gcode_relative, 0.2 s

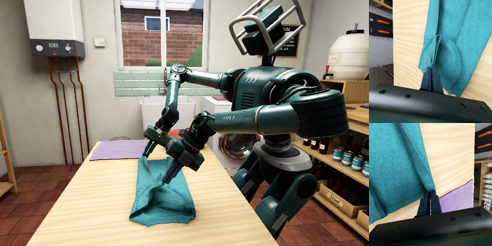R 525 -80 843, 53 -1 -85, 85 -2 53, 5. L 466 239 891, 57 -3 -82, -82 7 -57, 2. Base. Camera 529 846 1230, -18 -95 -26, -98 19 1

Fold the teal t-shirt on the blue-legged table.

T1 G91 G1 X-4.4 Y0.3 Z-4.0 A0.0 B-2.7 C0.0 S6.4
T2 G91 G1 X-13.1 Y-0.7 Z-13.1 A-0.3 B-2.6 C0.4 S0.0
